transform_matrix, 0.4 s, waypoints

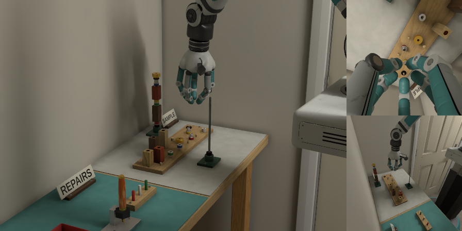R 615 -152 154, 8 -1 -100, 95 -29 8, 22, tips 0 -19 147, 18 -6 147, 11 15 146, -11 15 146, -18 -6 146. Camera -236 1257 683, 52 -79 -34, -84 -55 0
matrix: 0.294 0.952 0.081 0.615 0.956 -0.294 -0.009 -0.152 0.015 0.080 -0.997 0.154; gripper: 0.022; thumb: 0.000 -0.019 0.147; index: 0.018 -0.006 0.147; middle: 0.011 0.015 0.146; ring: -0.011 0.015 0.146; little: -0.018 -0.006 0.146

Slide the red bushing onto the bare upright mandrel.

matrix: 0.293 0.956 0.000 0.632 0.956 -0.293 0.001 -0.161 0.001 -0.001 -1.000 0.062; thumb: 0.000 -0.019 0.146; middle: 0.012 0.015 0.147; ring: -0.011 0.015 0.147; little: -0.018 -0.006 0.147
